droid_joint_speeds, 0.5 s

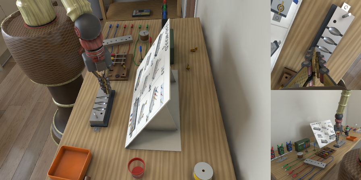R joints 38 25 31 90 0 35 15, 479 -352 70, 0 0 -100, -80 -60 0, 0. Torso joints 290. Camera 788 -915 672, -22 67 -71, 97 21 -10

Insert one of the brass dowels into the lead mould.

[0.00, 0.02, 0.02, 0.00, 0.00, -0.03, 0.00, 1.00, 0.000]
